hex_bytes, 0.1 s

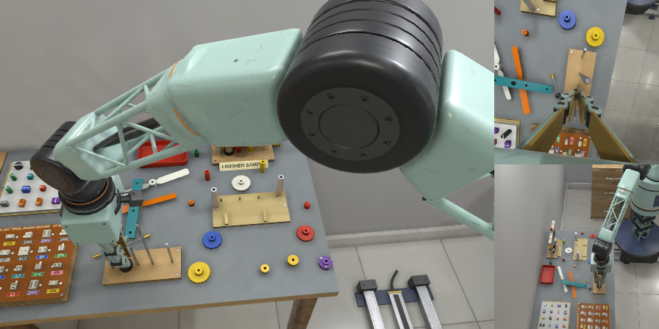R -275 815 401, -1 100 0, 10 0 -100, 12. Base. Camera 879, 0 78 63, 100 -1 0

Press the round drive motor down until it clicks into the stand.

7FA7FF81C800800800EF0800800800
